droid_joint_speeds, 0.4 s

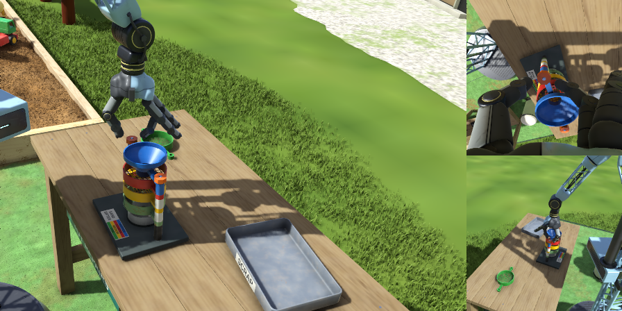R joints -48 25 15 126 -13 31 32, 307 449 1006, 0 0 -100, 75 66 0, 42, tips 0 -35 176, 30 121 160, 0 31 177, -30 122 160. Torso joints 584. Base. Camera 1096 -392 1652, -41 75 -52, 83 54 12

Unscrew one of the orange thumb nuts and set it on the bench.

[-0.04, 0.09, -0.05, 0.02, -0.05, -0.11, 0.04, 0.89, 0.000, 0.019, -0.004, 0.000, -0.004, 0.002, 0.000, -0.023, -0.004, 0.000, -0.005, 0.005, 0.000, 0.000, 0.000, 0.000]
